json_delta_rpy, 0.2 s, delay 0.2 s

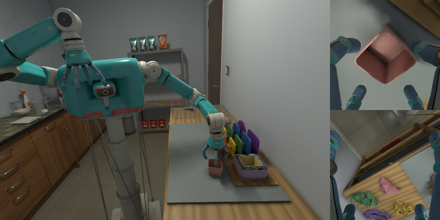R 355 0 1386, 0 0 -100, 0 100 0, 126, tips 0 -73 123, 72 0 123, 0 72 123, -72 0 123. L 329 531 941, -1 1 -100, 40 92 1, 80, tips 0 47 123, 46 0 123, 0 -46 123, -47 0 123. Base. Camera 1001 215 1485, -93 11 -34, 15 99 -9

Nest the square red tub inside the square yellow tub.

{"left": {"position": {"x": -0.2, "y": 0.1, "z": -8.0}, "grip": 0.55, "thumb": {"thumb_x": 0.0, "thumb_y": -8.5, "thumb_z": 0.8}, "index": {"index_x": -7.8, "index_y": 0.0, "index_z": -0.2}, "middle": {"middle_x": 0.0, "middle_y": 7.8, "middle_z": -0.2}, "ring": {"ring_x": 8.6, "ring_y": 0.0, "ring_z": 0.0}}}
